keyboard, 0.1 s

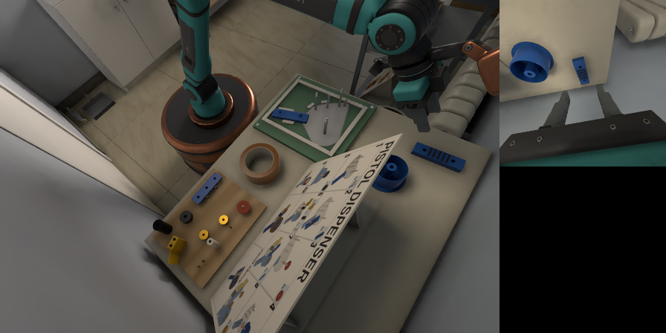R 310 482 342, 44 84 -33, 60 0 80, 50. Camera 605, -17 87 47, 98 19 0

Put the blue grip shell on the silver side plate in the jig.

> d7 f13 s5
